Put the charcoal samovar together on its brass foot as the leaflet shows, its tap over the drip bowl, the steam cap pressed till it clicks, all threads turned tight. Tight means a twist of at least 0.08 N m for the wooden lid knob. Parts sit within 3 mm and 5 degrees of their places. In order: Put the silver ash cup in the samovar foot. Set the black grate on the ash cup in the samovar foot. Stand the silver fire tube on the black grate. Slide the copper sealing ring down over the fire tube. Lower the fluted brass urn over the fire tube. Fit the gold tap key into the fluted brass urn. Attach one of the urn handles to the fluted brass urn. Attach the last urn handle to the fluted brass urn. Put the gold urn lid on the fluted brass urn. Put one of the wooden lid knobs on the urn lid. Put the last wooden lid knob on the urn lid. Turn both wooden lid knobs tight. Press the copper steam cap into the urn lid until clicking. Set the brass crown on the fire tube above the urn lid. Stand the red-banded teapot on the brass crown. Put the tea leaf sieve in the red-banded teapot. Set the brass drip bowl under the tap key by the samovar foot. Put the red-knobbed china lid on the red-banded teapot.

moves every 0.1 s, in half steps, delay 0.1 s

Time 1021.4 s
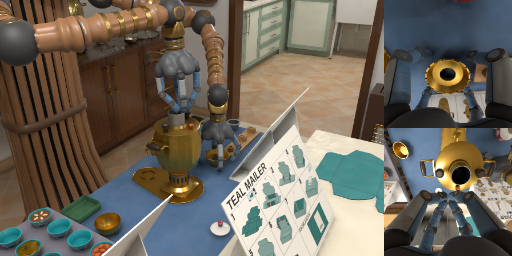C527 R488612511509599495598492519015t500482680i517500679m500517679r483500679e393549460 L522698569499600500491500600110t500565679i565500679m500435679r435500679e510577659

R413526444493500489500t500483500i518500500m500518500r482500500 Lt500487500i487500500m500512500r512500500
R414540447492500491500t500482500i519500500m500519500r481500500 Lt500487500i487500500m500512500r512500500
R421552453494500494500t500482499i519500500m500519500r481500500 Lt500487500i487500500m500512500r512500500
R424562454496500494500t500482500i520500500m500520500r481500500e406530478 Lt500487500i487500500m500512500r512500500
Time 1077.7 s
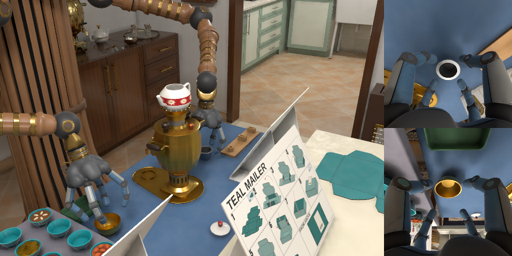C527 R429681472531593479594473522104t500438679i562500679m500562679r438500679e313585455 L511687579498600500556502583081t500550679i550500679m500450678r450500679e509575675

hold
hold
hold
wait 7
L500506500
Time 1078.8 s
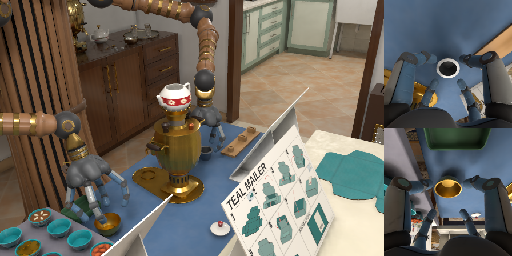C527 R429681472531593479594473522104t500438679i562500679m500562679r438500679e313585455 L511686579500600500556500583081t500550679i550500679m500450678r450500679e510574675

L500510500t500497500i498500500m500502500r502500500
L499510502t500491500i492500500m500507500r508500500
Lt500488500i489500500m500511500r512500500
Lt500488500i488500500m500511500r512500500
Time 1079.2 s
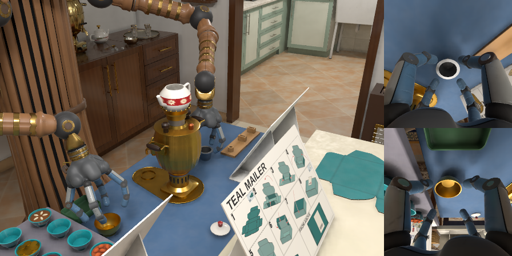C527 R429681472531593479594473522104t500438679i562500679m500562679r438500679e313585455 L511688579500600500557500582072t500545679i546500679m500453678r453500679e509575675

L497500501t500488500i488500500m500511500r512500500
Lt500488500i488500500m500511500r512500500e504490493
Lt500489500i488500500m500511500r512500500
Lt500494500i495500500m500507500r502500500
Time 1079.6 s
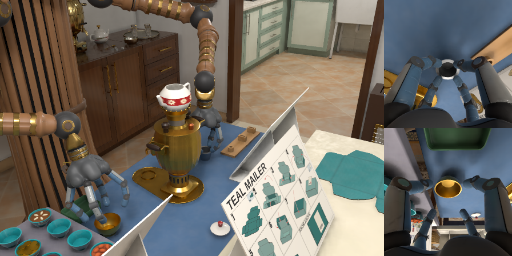C527 R429681472531593479594473522104t500438679i562500679m500562679r438500679e313585455 L511687579500600500556500583045t500530679i534500679m500465679r466500680e510574675

Lt500498499i496500498m500503498r504500498
Lt500495496i492500495m500508495r509499495
Lt500493496i489500495m500510495r512499495
Li489500495
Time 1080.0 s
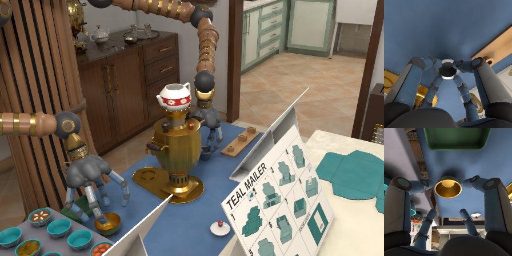C527 R429681472531593479594473522104t500438679i562500679m500562679r438500679e313585455 L511687579500600500556500583044t500529680i533500680m500465680r466501680e510574674

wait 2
L499502502
L499500502
L499500502502500501500
hold
L500498500
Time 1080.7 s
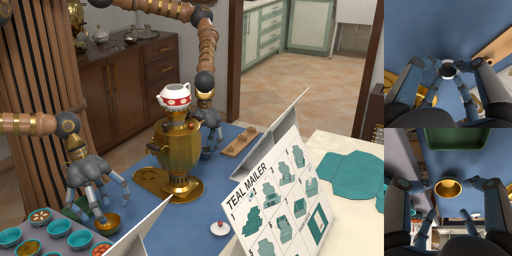C527 R429681472531593479594473522104t500438679i562500679m500562679r438500679e313585455 L511687579500600500556500583044t500529679i533499679m499465680r466501680e510574674

hold
L499496502
hold
L499496502
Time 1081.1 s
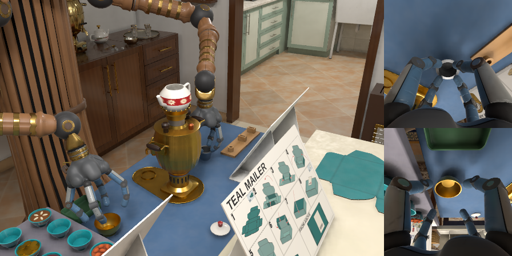C527 R429681472531593479594473522104t500438679i562500679m500562679r438500679e313585455 L511687579500600500556500583044t500529679i533499679m499465680r466501680e510573674

L497494501
L497492501
L499492502
L499496502
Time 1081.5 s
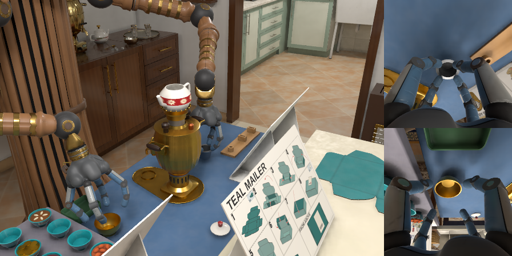C527 R429681472531593479594473522104t500438679i562500679m500562679r438500679e313585455 L511685579500600500556500583044t500529679i533499679m499465680r466501680e510573674

hold
hold
hold
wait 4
L497480501
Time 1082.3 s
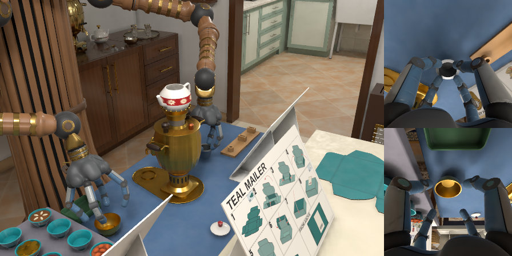C527 R429681472531593479594473522104t500438679i562500679m500562679r438500679e313585455 L511685579500600500556500583044t500529679i533499679m499465680r466501680e510572674

L495456503
L489434507500498500500
L479422512500494500500e506454519
L472412514500492500500e506446519
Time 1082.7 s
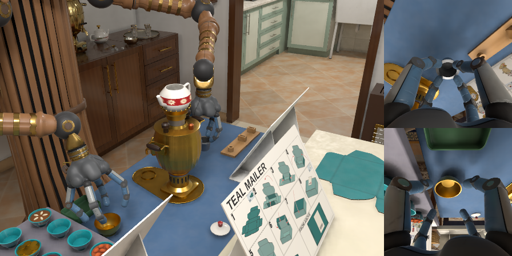C527 R429681472531593479594473522104t500438679i562500679m500562679r438500679e313585455 L509674580500600500555500583044t500529679i533499679m499465680r466501680e511568677

L468406513500490500500e505444523
L467402510499490502500e503448516
L468402508501490503500e503448509
L470402503501490503500e504444501
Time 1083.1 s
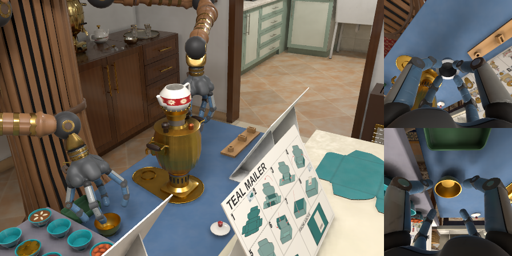C527 R429681472531593479594473522104t500438679i562500679m500562679r438500679e313585455 L502653582500600500549500587044t500529679i533499679m499465680r466501680e512556682

L469400498501488503500e504444501
L470400495501488503500e504444493
L472402489502488501500e504444487
L473402481500486500500e504446476
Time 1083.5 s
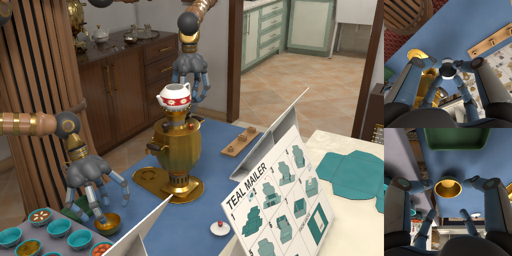C527 R429681472531593479594473522104t500438679i562500679m500562679r438500679e313585455 L496630582500600500541500591044t500529679i533499679m499465680r466501680e512544684

L473402474499486502500e503446472
L474404469501484503500e504446463
L475406460501484503500e503448451
L478410451499484502500e502448444
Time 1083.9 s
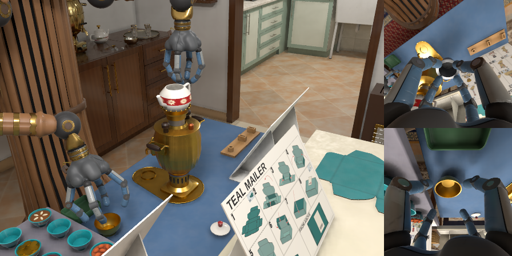C527 R429681472531593479594473522104t500438679i562500679m500562679r438500679e313585455 L491609576500600500531500595044t500529679i533499679m499465680r466501680e513532678

L481414443499482502500e500450435
L483420436499480502500e498452428
L484428427500478500500e496454421
L488438420500478500500e494462414
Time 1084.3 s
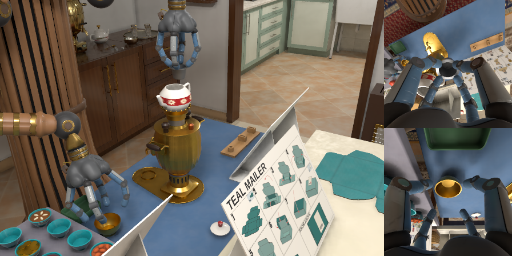C527 R429681472531593479594473522104t500438679i562500679m500562679r438500679e313585455 L487591562499600500517500599044t500529679i533499679m499465680r466501680e513521666

L491448413499478502500e491468406
L492462407499476502500e489476406
L495474406498474499500e485484405
L496490417498474499500e486494415
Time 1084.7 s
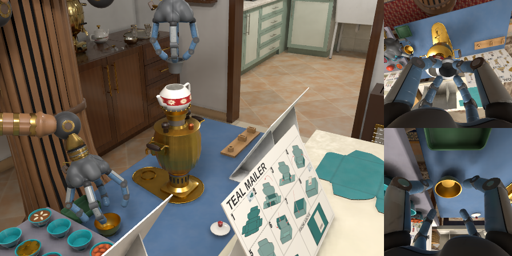C527 R429681472531593479594473522104t500438679i562500679m500562679r438500679e313585455 L485580542498600501499499600044t500529679i533499679m499465680r466501680e511513646

L496502429498478499500e487500431
L497510451498484499500e490502448
L499512472498488499500
L499506489
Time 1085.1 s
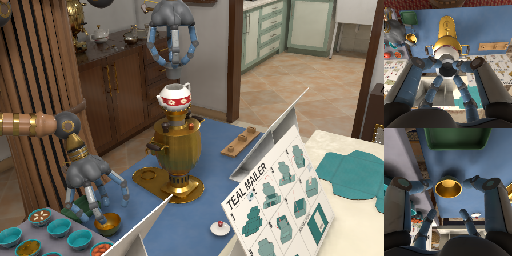C527 R429681472531593479594473522104t500438679i562500679m500562679r438500679e313585455 L484581528498600501483499599044t500529679i533499679m499465680r466501680e508513631

hold
hold
L501502504498500499500
hold
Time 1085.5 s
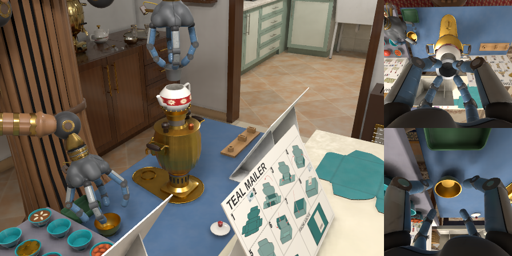C527 R429681472531593479594473522104t500438679i562500679m500562679r438500679e313585455 L484581527498600500482500598044t500529679i533499679m499465680r466501680e508513629

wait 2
L499500504
hold
L498500506
hold
L501500504
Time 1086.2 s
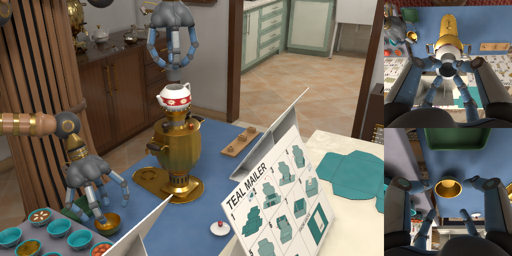C527 R429681472531593479594473522104t500438679i562500679m500562679r438500679e313585455 L484581527498600500482500598044t500529679i533499679m499465680r466501680e508513630

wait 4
L499500504
hold
hold
L499518504
L499534504
L499536504
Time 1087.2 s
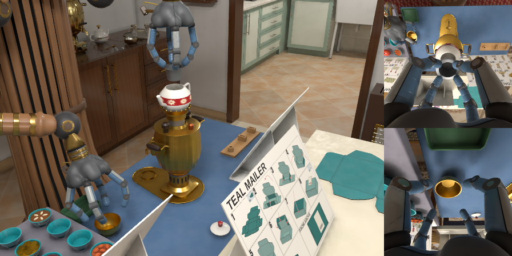C527 R429681472531593479594473522104t500438679i562500679m500562679r438500679e313585455 L485582527498600500482500598044t500529679i533499679m499465680r466501680e508514630

L499530504
L499528504e500508494
L499528504
L499528504
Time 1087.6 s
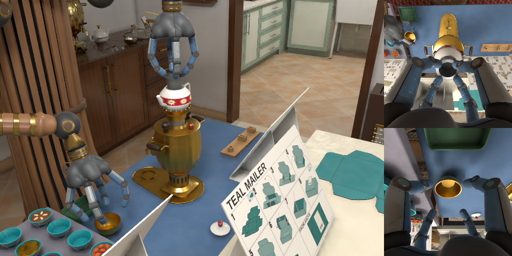C527 R429681472531593479594473522104t500438679i562500679m500562679r438500679e313585455 L485589527498600500482500598044t500529679i533499679m499465680r466501680e509517629

L499530502
L501528503
L499524504
L499514504
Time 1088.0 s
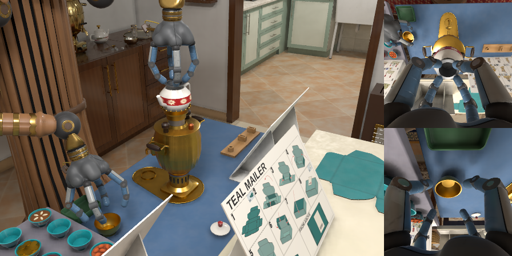C527 R429681472531593479594473522104t500438679i562500679m500562679r438500679e313585455 L485595527498600500482500598044t500529679i533499679m499465680r466501680e510521629

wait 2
Lt500494497i490501496
Lt500500498i496501497m501505497r505499496
Lt500511500i507501499m501494499r494499499
Lt500518500i515501499m501487499r486499499
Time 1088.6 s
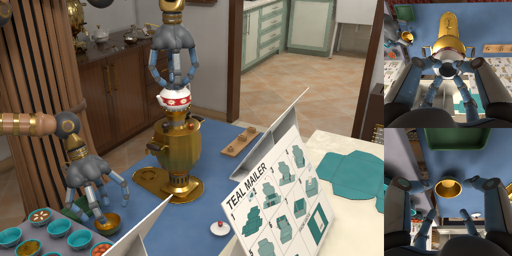C527 R429681472531593479594473522104t500438679i562500679m500562679r438500679e313585455 L484597527498600500482500598044t500529679i533499679m499465680r466501680e510522629

Lt500518500i516500500m500485500r484499500
Lt500511500i511500500r489500500
Lt500504500i505500500
hold
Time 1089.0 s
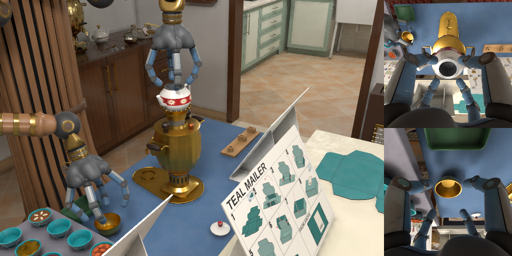C527 R429681472531593479594473522104t500438679i562500679m500562679r438500679e313585455 L485597527498600500482500598076t500548678i548500678m500453678r452500679e510522629

R499504502 L499498504
R502518501 L500482506
R504534501 L501468509t500504500i503500500m500497500r496500500e496478501
R506544500 L503470511496512499500t500509500i509500500m500491500r491500500
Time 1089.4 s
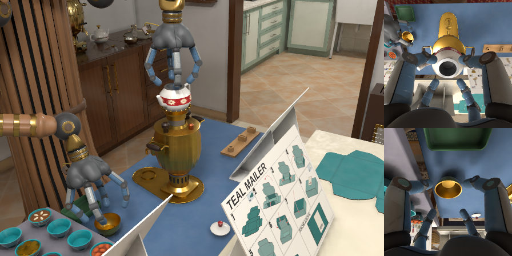C527 R429683472531593480594473522104t500438679i562500679m500562679r438500679e313586455 L485596527498600500482500598078t500549679i549500678m500451678r451500679e510521629

R506544500 L502480513492524499500t500514500i514500500m500486500r486500500
R504536501 L506486525487534500500t500517500i517500500m500483500r483500500
R504526501t500503500i497500500m500497500r503500500 L511488537484540499500t500518500i519500500m500482500r482500500
R501516498498500499500t500507500i492500500m500492500r509500500 L514492555482544496500e515514583
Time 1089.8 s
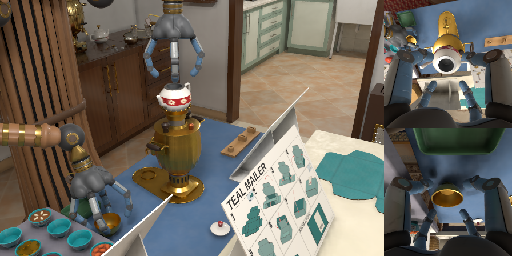C527 R431691472531593480594474521103t500439679i562500679m500562679r438500679e315591457 L486590530498600494498506600104t500562679i561500678m500439679r439500679e511520636

Rt500512500i488500500m500488500r512500500 L518496569482546496500i508500500m500492500r492500500e513518601
Rt500512500i488500500m500488500r513500500 L521500585483546494500e510530619
Rt500512500i488500500m500488500r513500500 L525504598484546493500e503538633
Rt500508500i488500500m500488500r513500500 L527508604484540493500e493538639
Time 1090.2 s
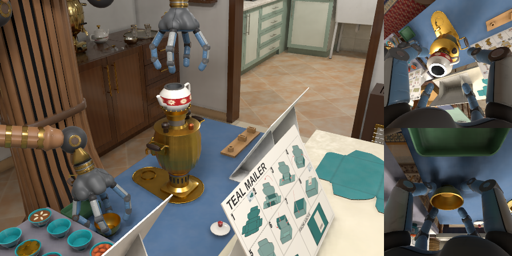C527 R431693472530593479594474521086t500448679i554500679m500554679r447500679e316593458 L489589541498599483528517595129t500575679i574500679m500426679r426500679e514524659

Rt500498500i488500500m500499500r505500500 L527508605487536494500
Rt500503499i496500498m500495498r505500498 L524510607489532494500
Rt500506497i493500496m500491496r509500496 L527510605490528492500e465540627
Ri494501496m500491497 L527510605490524492500e455538624
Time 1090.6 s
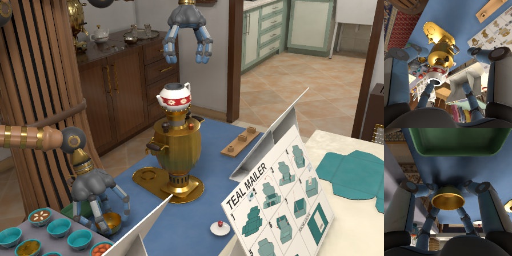C527 R431693471531593479594474521076t500453679i546500681m500548680r453500680e316593458 L495590566497596471558525577129t500575679i574500679m500426679r426500679e510534689

Rt500506498m499493498r508500497 L523508604492522493500e449536612
L521508597494520494500e448538601
L520508588496516494500e449532586
Ri496500499 L516506566497512497500e459522562
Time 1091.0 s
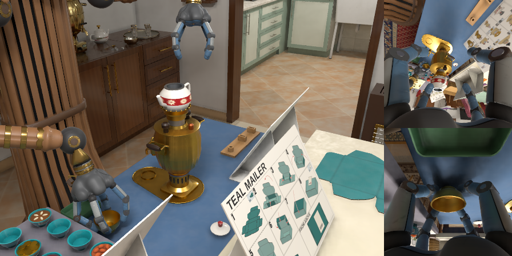C527 R431693472531593479594474521068t500457678i544500678m500545678r457500678e315593458 L501592588497593464572527563130t500575679i574500679m500426679r426500679e499543716

Rm500495499 L509506543498508499500e474514534
L504502520
hold
L498502499501500498500
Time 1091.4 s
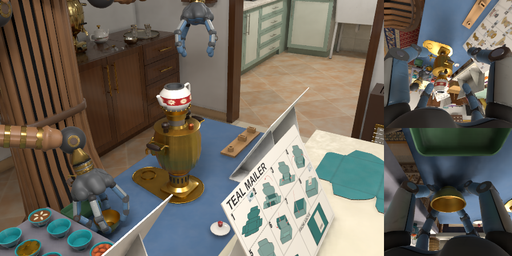C527 R431693471531593479594474522068t500457678i544500678m500544678r457500678e315592458 L504592599496593462577527558130t500575679i574500679m500426679r426500679e491547726

hold
L497500501
hold
hold
hold
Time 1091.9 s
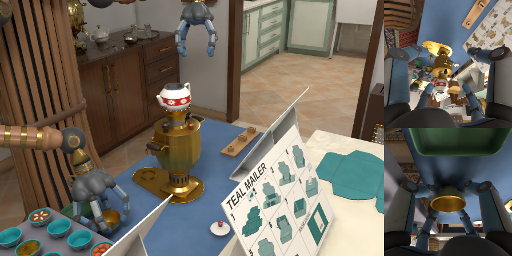C527 R431693471531593479594474522068t500457678i544500678m500544678r457500678e315593458 L504592598496593463577526558130t500575679i574500679m500426679r426500679e491547726

L498502499
L496502499
hold
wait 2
R497478501
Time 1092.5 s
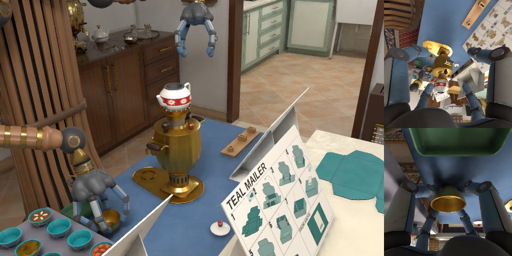C527 R431693471531593479594474522068t500457678i544500678m500544678r457500678e315593458 L503593598496593463577526558130t500575679i574500679m500426679r426500679e492547726

R497456510
R496450532
R492456556e508490494
R489464580
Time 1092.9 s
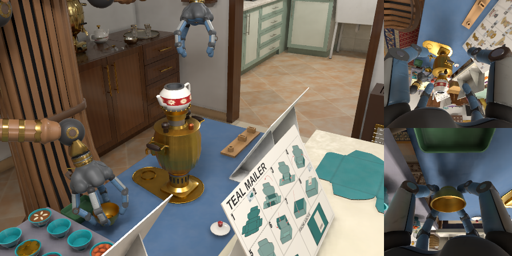C527 R430686474531593479594473521068t500457678i544500678m500544678r457500678e314590457 L503593598496593463577526558130t500575679i574500679m500426679r426500679e492547726

R485472596
R486482603
R487488603
R489496606
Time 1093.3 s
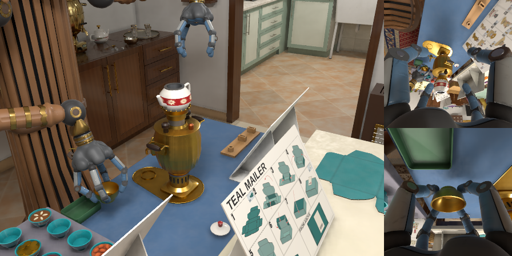C527 R428679491531593479594473522068t500457678i544500678m500544678r457500678e317594458 L503593598496593463577526558130t500575679i574500679m500426679r426500679e492547726

R491500606
R495504606
R498510604e563556531
R501514606e569558539
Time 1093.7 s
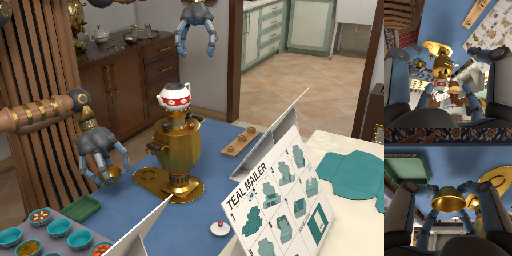C527 R426678517531593479594473522068t500457678i544500678m500544678r457500678e326605464 L503593598496593463577526558130t500575679i574500679m500426679r426500679e492547726

R508516604
R515520602
R522524600
R528526593
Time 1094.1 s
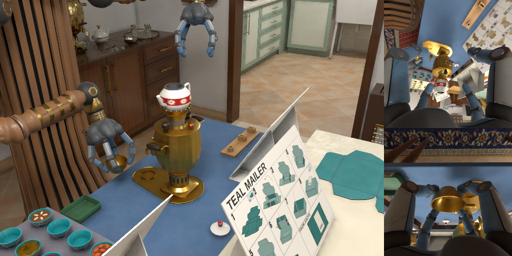C527 R428682539531593479594474521068t500457678i544500678m500544678r457500678e341619474 L503593598496593463577526558130t500575679i574500679m500426679r426500679e492547726

R535528581
R539524555
R544516525i496500499m501495498r504501499
R546508494
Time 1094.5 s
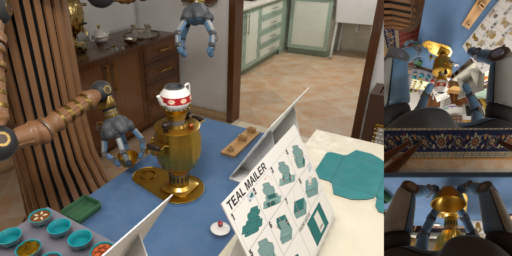C527 R436687557530593478594474521068t500457678i544500678m500544678r457500678e354630488 L504593599496593463577526558130t500575679i574500679m500426679r426500679e492547726

R549502472
R552500462
R550500462
R540500469
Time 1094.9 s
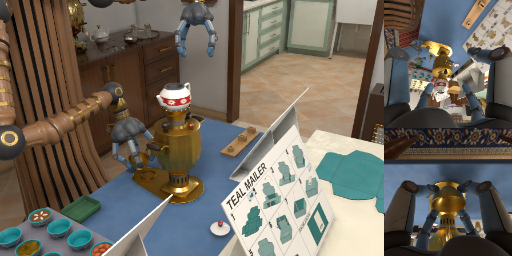C527 R447688553530593479594474521067t500457678i544499678m501544678r457500678e358631489 L503593598496593463577526558130t500575679i574500679m500426679r426500679e492547726

R528498478
R514498488
R503500497
hold
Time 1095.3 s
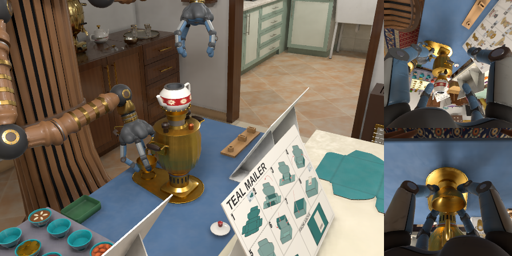C527 R455688548530593479594474522067t500457678i544499678m501544678r457500678e360629489 L504593598496593463577527558130t500575679i574500679m500426679r426500679e492547726

hold
Rm499496499r504499499
hold
R497502497
hold
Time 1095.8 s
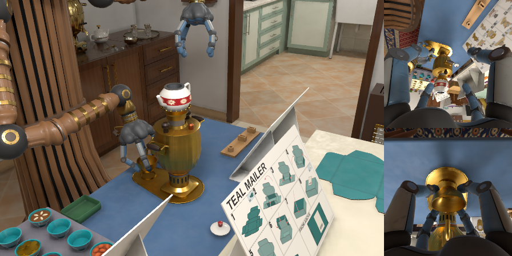C527 R455688548531593479594474522067t500457678i544499678m500544678r457500678e360629489 L504593598496593463577527558130t500575679i574500679m500426679r426500679e492547726

R497500497
R496500499
hold
hold
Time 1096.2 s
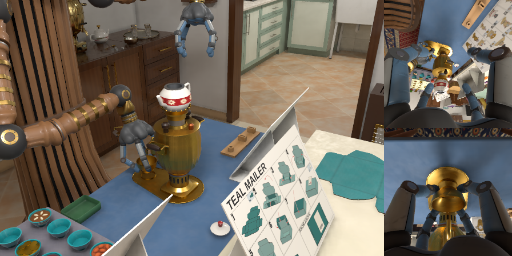C527 R454688547531593479594474522067t500457678i544499678m500544678r457500678e359629488 L504593598496593463577527558130t500575679i574500679m500426679r426500679e492547726

R495500503 L493500502 B502500500
R487500506 L488500505 B505500500
R482502509 L483502507 B508500500
R482502511 L480502510 B511500500
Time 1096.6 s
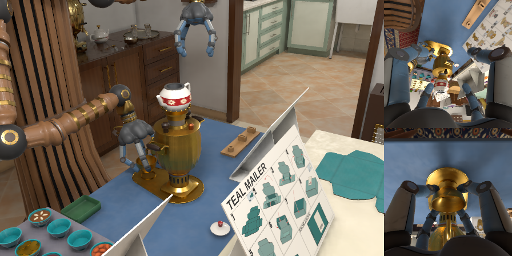C527 R454688548531593479594474522067t500457678i544499678m500544678r457500678e360629488 L503592599496593462577526558130t500575679i574500679m500426679r426500679e492547726

R479500514 L477500513 B513500500
R476500515 L476500515 B513500500
R476502515 L475500513 B513500500
R477500512 L477500512 B511500500
